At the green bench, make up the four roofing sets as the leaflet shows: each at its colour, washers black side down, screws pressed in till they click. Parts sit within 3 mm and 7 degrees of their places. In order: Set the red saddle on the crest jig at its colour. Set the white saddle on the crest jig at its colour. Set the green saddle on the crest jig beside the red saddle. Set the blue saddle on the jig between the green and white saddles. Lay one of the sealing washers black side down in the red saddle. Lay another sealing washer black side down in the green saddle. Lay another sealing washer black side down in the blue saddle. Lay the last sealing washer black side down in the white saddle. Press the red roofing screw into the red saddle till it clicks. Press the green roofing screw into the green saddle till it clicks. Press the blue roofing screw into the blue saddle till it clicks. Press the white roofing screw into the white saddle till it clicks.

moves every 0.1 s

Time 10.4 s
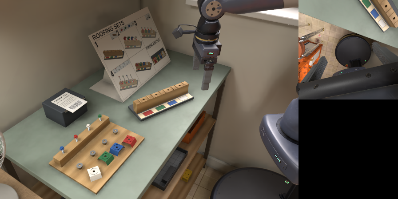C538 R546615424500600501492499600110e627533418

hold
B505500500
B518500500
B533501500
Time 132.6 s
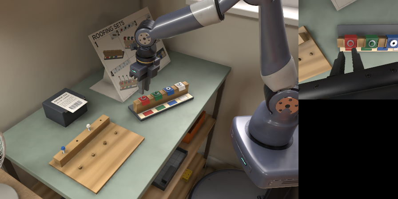C538 R499643444495600506562499578019e573542423

R468500469501482502500
R468500469501482503500
R468499469501483503500
R468499470500483503500
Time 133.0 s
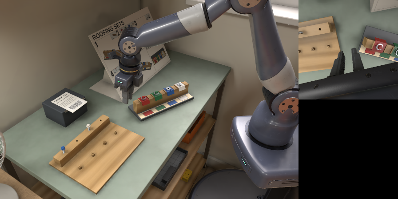C538 R484644430490599506539499592019e564546418

R468500469500483503500
R468500468500483503500
R468499469500482503500
R468499470500482503500
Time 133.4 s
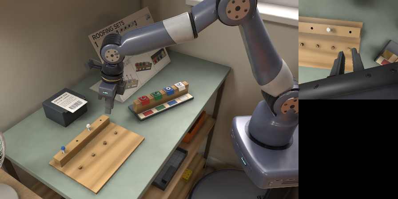C538 R471644418486599503517499599019e556552414

R468499469500483503500
R469499468500483503500
R469499469499483503500
R469499469499483503500
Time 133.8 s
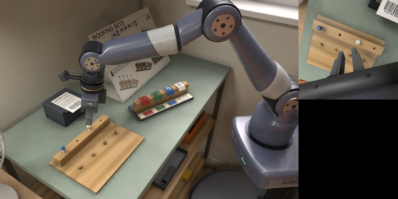C538 R454644402482598498487499599019e546561409

R468499469499483503500
R468501468499482503500
R470505470499483503500
R478512477499486502500
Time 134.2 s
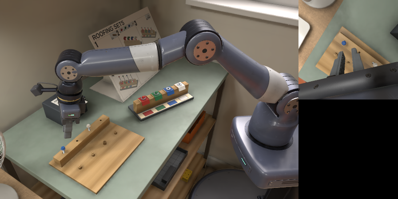C538 R440645389480598492461499592019e536576403

R487516486498490502500
R494511494499495502500
hold
hold
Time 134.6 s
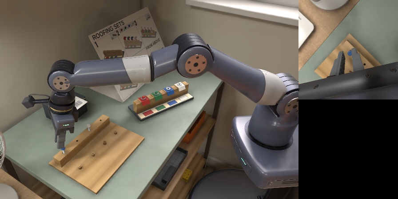C538 R436650385479597489453500588019e532582402

hold
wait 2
R501498501
hold
hold
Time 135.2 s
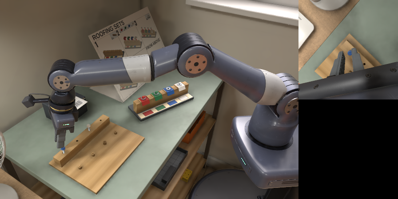C538 R436649385479597489453500588019e532582402

R501499501
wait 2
R501506502
R501512502
R501512501
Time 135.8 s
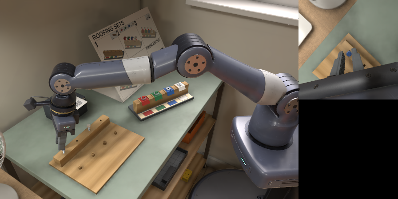C538 R436653385479597489453500588019e532583402

R501508501
R501505501
hold
R501500500
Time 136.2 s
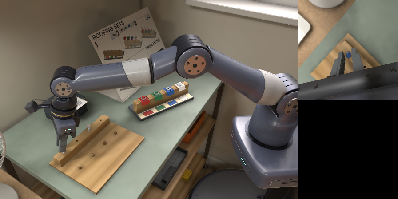C538 R436655386479597489453500588019e532583402

R501500500500500500481
hold
hold
hold
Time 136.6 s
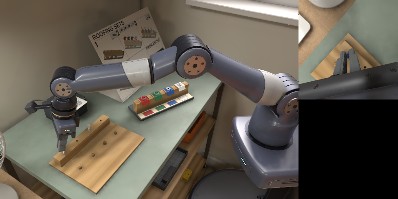C538 R436655385479597489453500588009e532583402

hold
hold
R501484501
R502469502
R510460509500502500500
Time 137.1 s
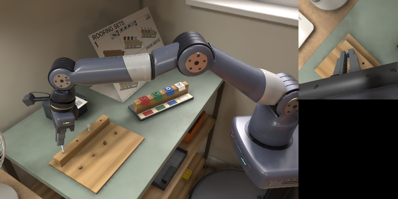C538 R437647386479597489453500588009e533582402

R518461517500504500500
R528469526500505500500
R536481533500505500500
R539489536500505500500
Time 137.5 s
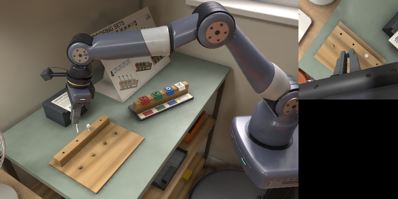C538 R450635398477597491460499592009e544564408

R540493537500506499500
R540497537500506499500
R541499537500505500500
R540499536500505500500
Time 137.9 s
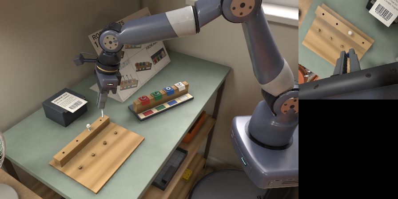C538 R468634414477597492468500595009e559549414

R540499537500506499500
R540499537500506499500
R541499537501505500500
R540499536501505500500
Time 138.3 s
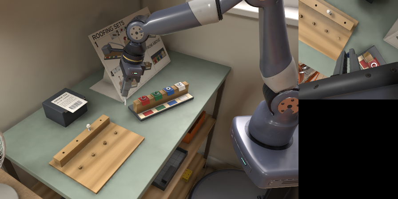C538 R485634430476597495476500597009e573541419

R540500537500505499500
R540500537500505499500
R540500537500506500500
R539500536501506500500
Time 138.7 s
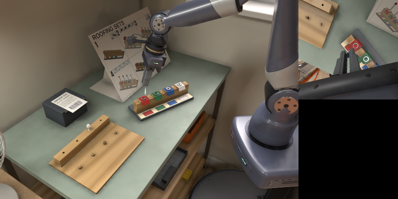C538 R503634446476597496484500599009e586537423

R539500537501505499500
R539502536500505499500
R538503534500506500500
R531505529501505500500
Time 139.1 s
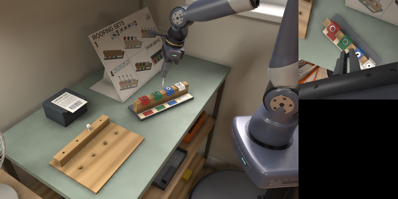C538 R520635461476597498492500600009e595534424

R522507521
R512505511500501499500
hold
R500500500
